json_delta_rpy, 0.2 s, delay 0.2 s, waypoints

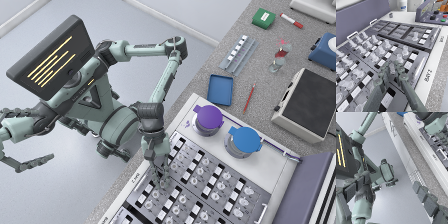R 302 -192 202, 6 51 -86, 82 -51 -25, 116. L 636 -107 53, 55 -58 -60, -72 -69 0, 14. Camera 660 -89 676, -22 29 -93, 82 58 -2

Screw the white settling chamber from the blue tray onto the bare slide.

{"right": {"position": {"x": -0.2, "y": 0.0, "z": 0.0}}, "left": {"position": {"x": -1.2, "y": 1.5, "z": 4.0}, "rotation": {"roll": -0.4, "pitch": -0.4, "yaw": 0.1}, "grip": 0.21}}
